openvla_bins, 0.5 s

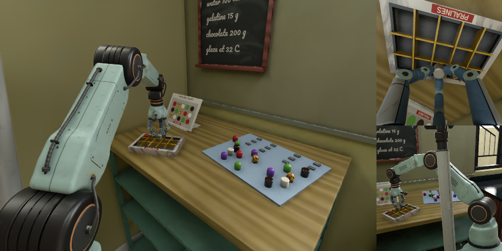R -139 41 957, 4 92 39, -84 -18 51, 22, tips 0 -20 146, 16 9 146, -16 9 146. Base. Camera 454, -3 -92 -39

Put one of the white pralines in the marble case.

128 130 129 128 128 128 45 128 124 129 133 131 130 124 131 130 128 128 128
